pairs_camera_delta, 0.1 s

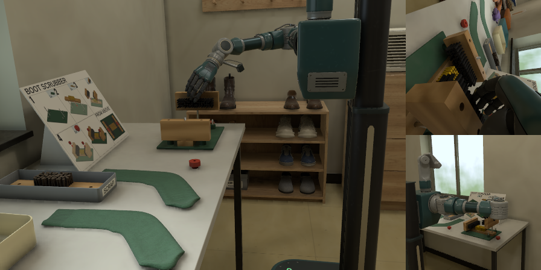R -24 -149 1513, -49 82 31, -19 25 -95, 58, tips 16 12 124, 21 86 125, 4 83 125, -12 79 122, -27 80 109. Base. Camera 1176, -5 -96 -27

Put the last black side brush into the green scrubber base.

position x=+1 y=+18 z=+5 rotation rx=+0.6 ry=-0.5 rz=-0.1 grip=-15 thumb thumb_x=+1 thumb_y=+34 thumb_z=-7 index index_x=-1 index_y=-25 index_z=-3 middle middle_x=+1 middle_y=-9 middle_z=-1 ring ring_x=+0 ring_y=+1 ring_z=+0 little little_x=+0 little_y=+0 little_z=+0
